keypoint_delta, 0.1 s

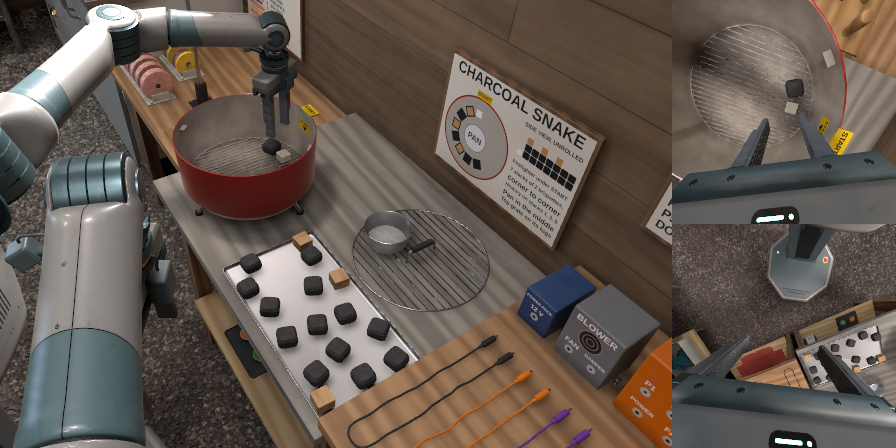R -201 592 372, 0 100 0, -1 0 100, 128. L -125 835 1219, 0 100 1, 49 -1 87, 54. Base. Camera 1034, 2 70 72, 100 -3 0

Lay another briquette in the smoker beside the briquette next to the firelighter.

R501500500 L525464445503501495496500499 B500500500
